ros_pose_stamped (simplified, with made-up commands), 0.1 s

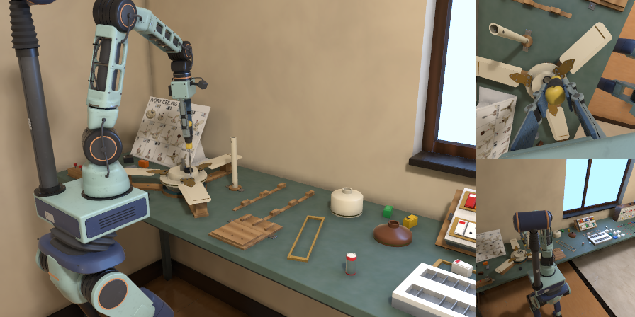R 429 84 259, 3 -2 -100, -86 -51 -2, 31. Base. Camera -651 -1167 689, 69 65 -31, 67 -74 -3
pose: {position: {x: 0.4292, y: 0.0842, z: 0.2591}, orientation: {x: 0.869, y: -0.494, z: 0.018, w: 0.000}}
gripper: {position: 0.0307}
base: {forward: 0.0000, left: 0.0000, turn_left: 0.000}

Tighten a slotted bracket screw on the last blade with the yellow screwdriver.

pose: {position: {x: 0.4289, y: 0.0832, z: 0.2591}, orientation: {x: 0.963, y: -0.269, z: 0.018, w: 0.000}}
gripper: {position: 0.0218}
